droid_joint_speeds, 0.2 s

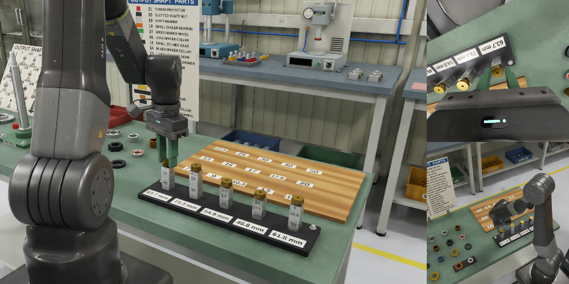R joints -22 26 109 0 45 -142, 419 73 84, 0 0 -100, 27 96 -1, 32. Torso joints 381. Base. Camera -263 -441 468, 81 45 -37, 50 -87 2

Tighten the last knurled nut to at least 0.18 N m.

[-0.01, 0.00, 0.01, -0.01, -0.01, -0.34, 1.00, 0.000, 0.000, 0.000, 0.00]
